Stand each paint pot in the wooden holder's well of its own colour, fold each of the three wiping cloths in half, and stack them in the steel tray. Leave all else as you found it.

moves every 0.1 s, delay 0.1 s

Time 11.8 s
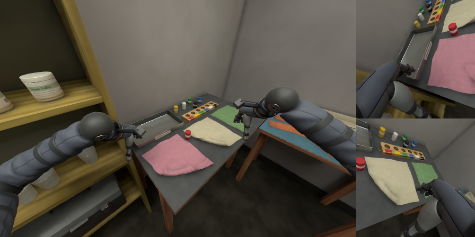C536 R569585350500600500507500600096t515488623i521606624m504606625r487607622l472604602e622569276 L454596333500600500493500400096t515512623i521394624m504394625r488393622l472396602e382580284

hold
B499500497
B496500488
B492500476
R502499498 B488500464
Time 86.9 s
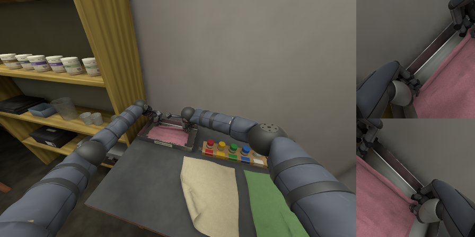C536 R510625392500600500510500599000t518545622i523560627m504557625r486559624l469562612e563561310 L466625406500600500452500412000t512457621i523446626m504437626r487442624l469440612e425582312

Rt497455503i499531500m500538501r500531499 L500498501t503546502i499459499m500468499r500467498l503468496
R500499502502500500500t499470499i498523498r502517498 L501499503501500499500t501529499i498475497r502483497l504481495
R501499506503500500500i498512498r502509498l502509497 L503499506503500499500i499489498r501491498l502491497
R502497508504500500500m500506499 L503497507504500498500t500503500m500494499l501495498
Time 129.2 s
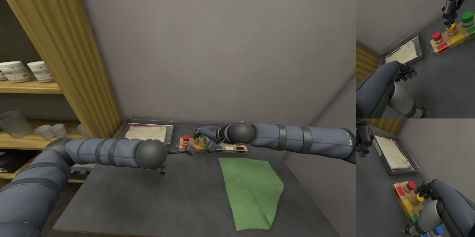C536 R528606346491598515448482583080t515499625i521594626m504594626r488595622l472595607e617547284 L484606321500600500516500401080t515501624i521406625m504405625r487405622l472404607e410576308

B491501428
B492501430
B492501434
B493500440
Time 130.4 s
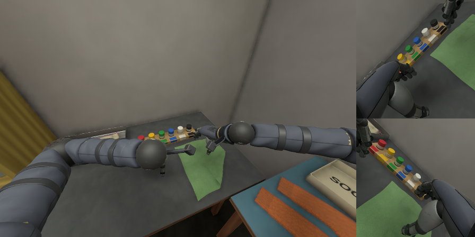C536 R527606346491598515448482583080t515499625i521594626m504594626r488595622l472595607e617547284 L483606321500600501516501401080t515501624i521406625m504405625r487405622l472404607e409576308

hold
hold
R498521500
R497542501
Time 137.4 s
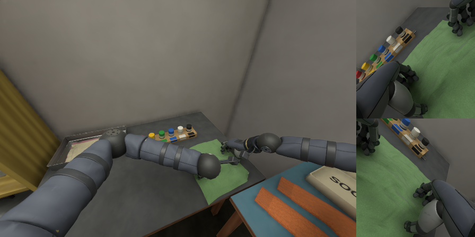C536 R565628345500600501449499586061t514509625i521580625m504591625r488572622l472571609e627549270 L521628328500600501517501402055t515493624i521425626m504422625r488429622l472429609e446574317

Rt501505500i500495500r500495500l500495500 Lt500499500i500506500m500505500r500505500l500505500
Rt501505500i500495500r500494500l500495500 Lm500505500r500505500l501506500
Rt501500500i500495500r500494500l501495500 Li500507500m500505500r500505500l501506500
Ri500494500r500494500l501495500 Li500507499m500505500r500505500l500506500
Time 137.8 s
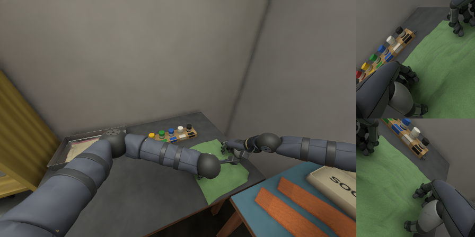C536 R565628345500600501449499586061t514509625i521579626m504591625r488567622l472566609e627549270 L521628328500600501518501402053t514495624i521427626m504427625r488435622l472435609e446573317

Rr500494500l500495500 Li500503499m500505500r500505500l500505500
Ri500494500r500494500l500495500 Li500502499m500505500r500505500l500505500
Ri500493500r500494500l500495500 Lm500505500r500505500l500506500
Ri500498499r499500500l499500501 Lm500505500r500506500l500505500
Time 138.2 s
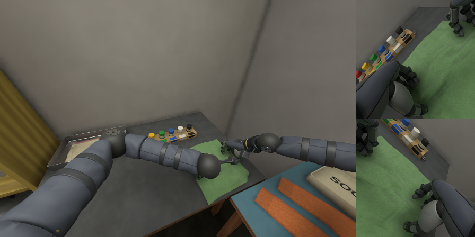C536 R565628346499600501449499586061t515508625i521577626m504591625r488558622l472559609e628549270 L521628328500600501518501402047t514494624i521430625m504434625r488441622l472443609e446573317

Rt501514499i499491498m501496500r500520500l500521500 Lm500505500r500506500l500506500
Rt502527496i499485497m501492500 Lm500505500r500506500l500506500
Rt503537492i499482495m500489499r501515499l501515499 Lt501489500i500503500m500502499r500492500l499496500
Rt503535491i500484496m500488499r500501499l501501499 Lt502476498i500510498m500505498r500491500l501488500
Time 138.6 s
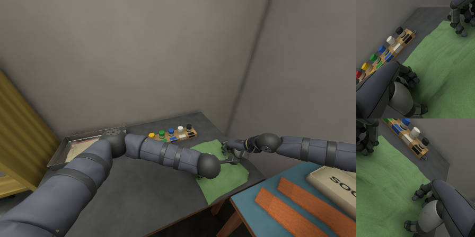C536 R565628345500600500449500586050t515513624i521568624m504588625r487572622l472574610e628549270 L521628328500600501518501402047t514494624i521430625m504435626r488448622l472449610e446573317

Rt502522493i500487497m500486499r500493500l500493500 Lt503463493i500516495m500509496r500493500l501489500
Ri500490499m500487499r500491500l500491500 Lt503460491i500517495m500511497r500500499l501495500
Rt501509498i499489498m500489499r500491500l500492500 Lt503468490i499514496m500511497r500505500l500504500
Rt501511496i499487497m500491499r500493500l500493500 Lt501485495i499510498m500510499r500507500l500507500
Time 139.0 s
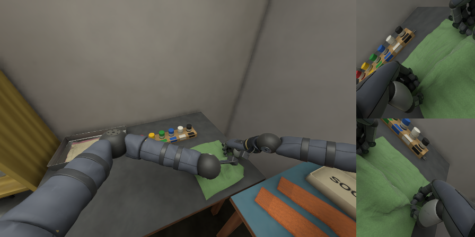C536 R565628345500600501448499586007t517543619i521556623m504575624r488568622l472570609e627549270 L521629328500600501517501402000t517460619i521446621m504445622r488441622l473439610e446574317

Rt501513495i499487496m500492499r500494500l500494500 Lt501488496i499511497m501509499r500507500l500507500
R501501500t501515494i500485495m500493499r500495500l500494500 Lt501486495i500513496m501509498r500507500l500506499
Rt501517493i500485494m500494499r500495500l500495500 L500501500t502484493i500515495m501509497r500506500l500506499
Rt501518492i499484493m500495499r500496500 Lt502482493i499516495m500510497r500505500
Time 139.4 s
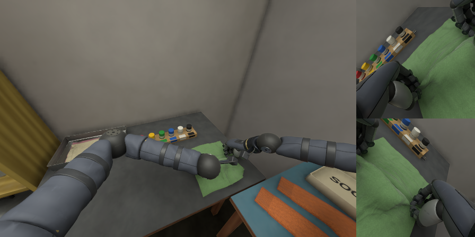C536 R565628345500600501448499586004t517542620i521554624m504568623r488561622l472563609e628549270 L521628328500600501518501402000t517461620i520446623m505450624r487448622l472447610e446574317

Rt501519492i497483493m500495499r500496500l500497500 Lt501481492i498516494m500510497
Lt502479491i498517493m501511496
Ri500481493m500495499r500498500l500498500 Lt502477490i500519493
Rt504520491m501494499r500498500l500498500 Lt502476490
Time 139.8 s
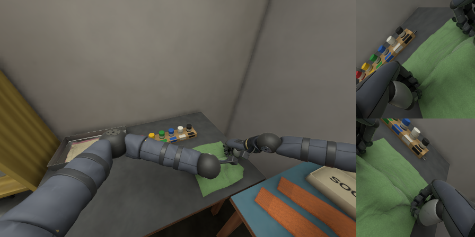C536 R565628345500600501448499586003t514542621i517555625m504565623r488557622l472559609e627549270 L521628328500600501518501402000t516462621i519448625m503453624r487453622l472451609e446573317

Ri503480492r500498500
R502501500t505522490i503480492m501494499r500498500l501498500 L501501499t502474489i497519492
R502498500i502479491m500494498r500498500l501498500 L500499499
R501494499t503522489m500495498r500498500l500498500 L500494499t502474488i497520491e500494501
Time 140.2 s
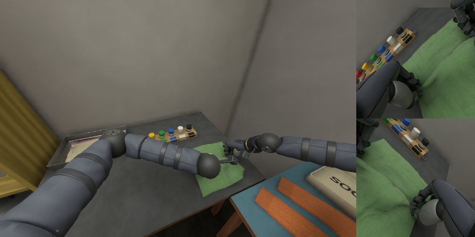C536 R565628345500600501448499586000t516543621i522554626m505562623r487555622l472557609e628549270 L521628328500600501518501402000t517463623i521450626m503455625r487453622l472451609e446573317

R500488500t503522490i497478491m500496499r500498500l500498500 L500488499t502473488e500490502
R500481500r500498500l500498500 L500482499
R500478500t503523489m500497499 L499479499
R500483501t503524488i497477489m500496499r500498500l500498500 L499483500
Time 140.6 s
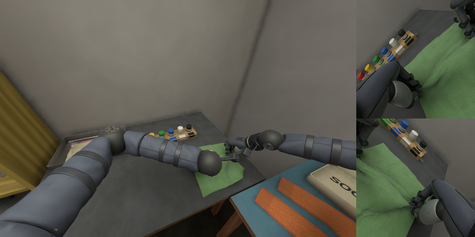C536 R565622345500600500449499586000t516543622i522554627m504559623r487552622l472554609e628546268 L521622328500600501517501402000t516463623i521450626m503455625r487453622l472451609e446569318

R500493500i496476489r500498500l500498500
hold
Rm500497499
Rr500499500l500499500
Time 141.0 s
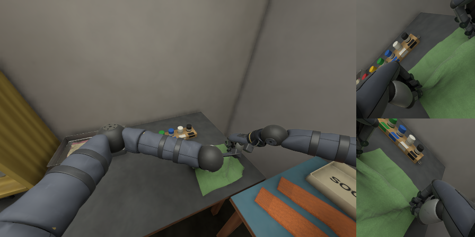C536 R565619345500600500449500586000t515544621i523553627m504557623r487550622l472552609e628545267 L521619328500600501518501402000t516463623i521450626m503454625r487453622l472451609e446568318

Rt504524488
R500495500 L500494499e501493501
R500479500502499501500e502491493 L500478499502500500500e503473502
R500464499503499502500 L500464500504500500500e504455504
R500458498503499502500 L500458499504500501500e505449500
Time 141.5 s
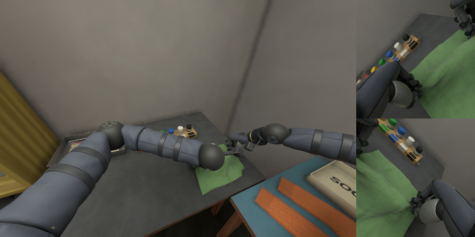C536 R565615345499600502448498585000t515544622i523553627m504557623r487549622l472551610e629544266 L521615328500600502518502402000t516463623i521449626m503454625r487453622l472451609e447563318

R497459498504498502500 L498458499504500501500e502449497
R491461498504499502500 L492460502504501501500e494449494
R483466496503502502500 L482465506503504501500e478461494
R471474493502508501500 L469475509502510500500e455479494
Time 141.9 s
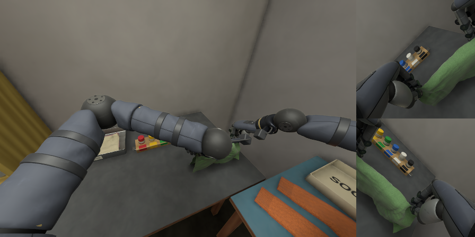C536 R562595344495600508447491585000t515545622i523553627m504557623r487549622l472551609e630538261 L518595329498600509516510402000t516463623i521450626m503454625r487453622l472451609e443537317

R461482492501514500500m500497499r500499500l500499500 L458484512501515500500
R454489491500517500500 L452490515500517500500
R451493490500517500500 L451494515500517500500
R450495489500517500500m500496499 L451495515500516500500
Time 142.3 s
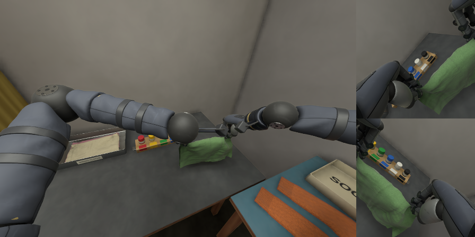C536 R548588341497599510463490592000t514545621i523553626m504557623r487549622l472551610e625532268 L503588333500599511497511401000t516463623i521450626m503455625r487453622l472451609e422535313

R451495488500517501500e457476539 L451495515500516500500
R451495488501516501500t505524488e450475537 L450495515500516500500
R451494489501516500500 L450495514500516500500
R450494489500517500500 L450495514501516500500
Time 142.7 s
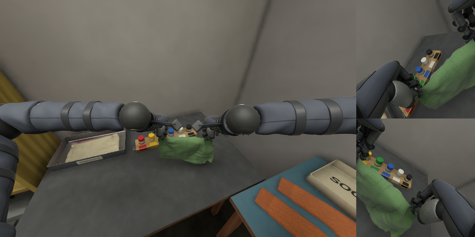C536 R526586336499599511487488598000t514545621i523553626m504557623r487548622l472550609e606522285 L481586340503599511472511405000t516463623i521449626m503455625r487453622l472451609e392540299

R457496491500515501500r500499500l500499500 L457495513501514500500
R476498494500508500500 L476497507t502473487
R495500498500502500500 L494499503500502500500
hold
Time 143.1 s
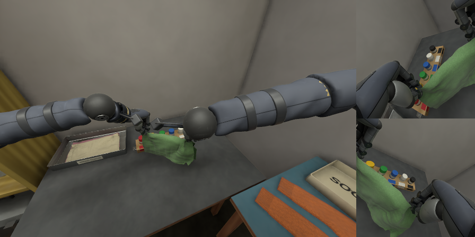C536 R509584332502599512507488599000t514546622i523553626m504557624r487548622l472550610e586516295 L465584345506599511455512411000t517463623i521449626m503455625r487453622l472451609e379545284

L503499500
hold
B496500507
B489500521
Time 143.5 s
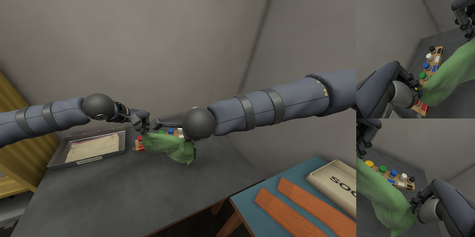C536 R509584332501599512507488599000t514546622i523553626m504557624r487547622l472549609e584516295 L464584345506599511455512411000t517463623i521449626m503455625r487453622l472451609e377545284

R500499498 L499499498 B481499539
B474499553
R497498497m501495498 B469498561
L498499498 B467498564
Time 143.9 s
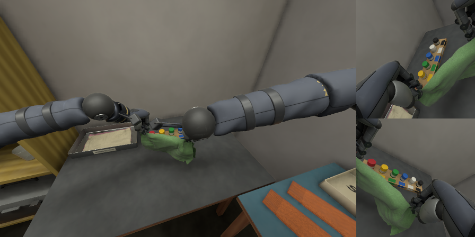C536 R509584332501599512507488599000t514546622i523553626m504557624r487547622l472549609e584516295 L464584345506599510455512411000t516463623i521449626m503455625r487453622l472451609e377545283

B469498562
L501500500 B472498554
B478499542
L501501501 B486499526
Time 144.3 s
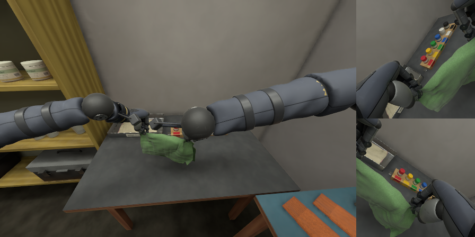C536 R509584332501599512507488599000t514546622i523552626m504557624r487547622l472549609e583516296 L464584345506599511455512412000t516463623i521449626m503455625r487453622l472451609e376546281

L502501502 B495500512
R504501502 L503501503 B508500510
R503501502 B524500521
B539501537
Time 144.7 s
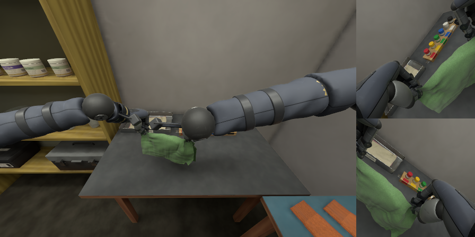C535 R509584332501599513507487599000t514546622i523552626m504557624r487547622l472549609e584516299 L464584345506599511455513412000t516463623i521449626m503455625r487453622l472451609e376546286

L497503505 B549502549
R497502504 B553502552
B551502549
L500499498 B543502542
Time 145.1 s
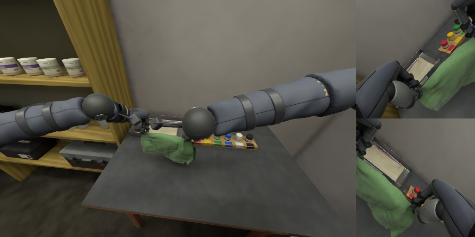C536 R509584332501599512507488599000t514546622i523552626m504557624r487547622l472549609e585516295 L464584345506599511455512411000t516463623i521449626m503455625r487453622l472451609e377545283

B531501531
B515501514
R502498496 L501498497
hold
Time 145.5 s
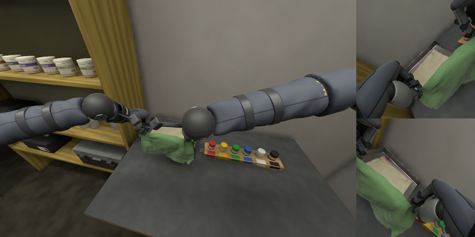C536 R509584332501599511507489599000t514546621i523552626m504557624r487547622l472549609e585516294 L464585345506599510455512411000t517462623i521449626m503455625r487453622l472451609e378545282

hold
hold
R499501502
hold
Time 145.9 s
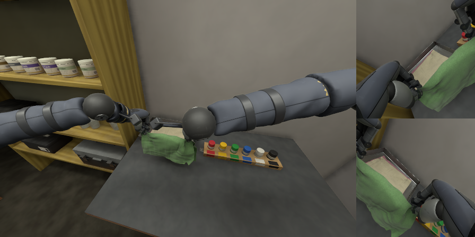C536 R509584332501599512507488599000t514546621i523552626m504557624r487547622l472549609e585516295 L464584345506599511455512411000t517462623i521449626m503455625r487453622l472451609e377546284

hold
hold
hold
B500500500
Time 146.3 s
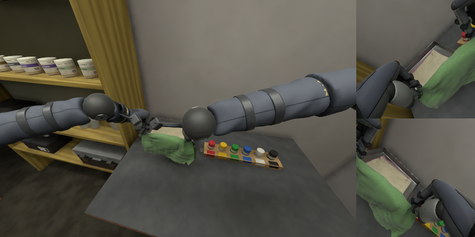C536 R509584332501599512507488599000t514546621i523552626m504557624r487547622l472549609e584516295 L464584345506599511455512412000t517462623i521449626m503455625r487453622l472451609e377546284

L500500500
hold
hold
hold
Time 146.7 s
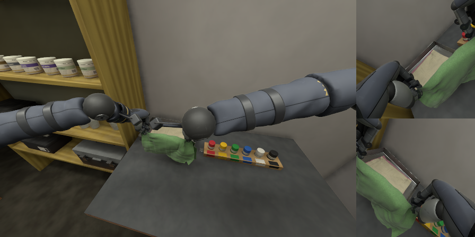C536 R509584332501599512507488599000t514546621i523552626m504557624r487547622l472549609e585516295 L465584345506599511455512411000t516462623i521449626m503455625r487453622l472451609e377546284

hold
hold
hold
hold
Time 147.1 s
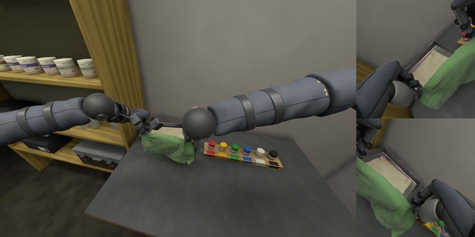C536 R509584332501599512507488599000t514546621i523552626m504557624r487547622l472549609e585516295 L465584345506599511455512411000t516462623i521449626m503455625r487453622l472451609e377545284

hold
hold
R492507517 L492507516
R485514533 L484514533
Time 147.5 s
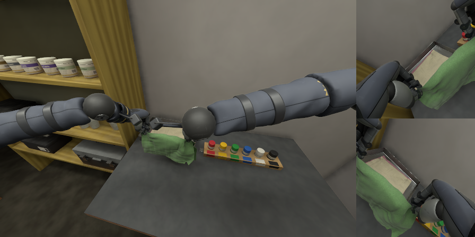C536 R509584333501599512507488599000t514546621i523552626m504557624r487547622l472549609e583517297 L464584346506599511455512412000t516463623i521449626m503455625r487453622l472451609e377546284

R483518541 L481519541
R485519541 L484519541
R491518539 L491518538
R498517538 L498517537500499501500e515502518
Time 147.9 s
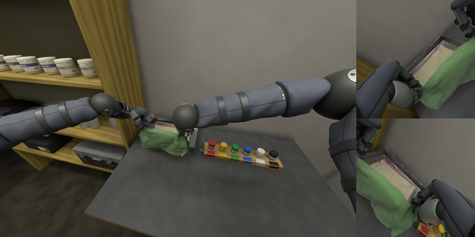C536 R503591348502599511507489599000t514546621i523552626m504557624r487547622l472549609e577523301 L458591361506599510455512411000t516462623i521449626m503455625r487453622l472451609e379549286

R505518537500500501500 L504518536
R509519537 L508518536500500501500
R510518536 L509519536
R510518535500499500500 L509518535500500500500
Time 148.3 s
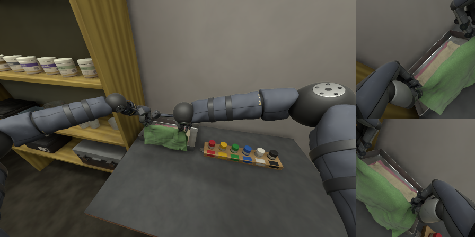C536 R504600367501599511507489599000t514546621i523552626m504557624r487547622l472549609e573533306 L459600379505599509455510411000t516462623i521449626m503455625r487453622l472451609e390552298

R510518533499499500500 L509517532499500500500
R509518532498500500500 L509517530498500501500
R509518529497500501500 L508518527497500502500
R508518526496500501500 L507518525497500502500e529505517
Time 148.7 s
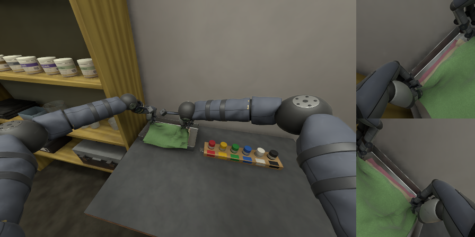C536 R507608381501600507507493600000t514546621i523552626m504557624r487547622l472549609e570541308 L463608393504600506455507411000t516462623i521449626m503455625r487453622l472451609e402556307

R506516522496500500500 L506517521497500502500
R505515519497500500500 L505515519498499502500
R505515516498500501500 L504515516498499502500
R505514514498500500500 L503514513498500501500
